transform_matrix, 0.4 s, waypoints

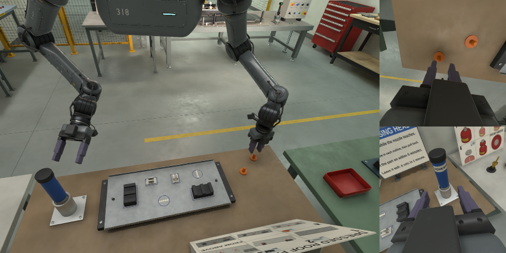R 283 -293 181, 89 -11 -45, -12 -99 0, 72. L 120 456 73, 0 0 -100, 21 -98 0, 31. Base. Camera 751 101 758, -75 5 -66, 2 100 5
right matrix: 0.450 -0.120 0.885 0.283 -0.055 -0.993 -0.106 -0.293 0.892 -0.001 -0.453 0.181; gripper: 0.072
left matrix: 0.978 0.207 -0.001 0.120 0.207 -0.978 -0.002 0.456 -0.001 0.002 -1.000 0.073; gripper: 0.031
base: 0.000 0.000 0.000

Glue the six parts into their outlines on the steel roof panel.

right matrix: 0.450 -0.113 0.886 0.283 -0.051 -0.994 -0.101 -0.294 0.891 0.000 -0.453 0.181
left matrix: 0.981 0.195 0.004 0.116 0.195 -0.981 0.002 0.469 0.005 -0.002 -1.000 0.068
